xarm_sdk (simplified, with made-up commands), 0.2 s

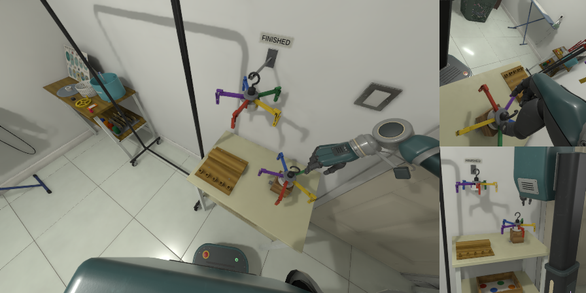R 422 -317 299, 0 0 -100, -8 100 0, 36, tips 15 12 124, 15 82 126, 6 44 74, -10 40 66, -21 39 59. Base. Camera 126 3 789, 60 8 -80, 13 -99 0
arm.set_servo_cartesian([421.8, -317.1, 298.6, 179.9, -0.1, -175.6])
arm.set_gripper_position(317)
arm.move_thumb(14.9, 11.9, 124.3)
arm.move_index(15.4, 81.9, 125.7)
arm.move_middle(6.4, 43.7, 74.2)
arm.move_ring(-9.6, 40.0, 65.9)
arm.move_little(-21.2, 39.2, 59.4)
base.move(0.0, 0.0, 0.0)

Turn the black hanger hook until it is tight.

arm.set_servo_cartesian([405.5, -326.8, 306.9, 179.9, -0.5, -175.5])
arm.set_gripper_position(320)
arm.move_thumb(15.0, 11.4, 124.3)
arm.move_index(15.4, 82.1, 125.7)
arm.move_middle(6.4, 43.7, 74.1)
arm.move_ring(-9.7, 39.9, 65.5)
arm.move_little(-20.8, 39.3, 59.0)
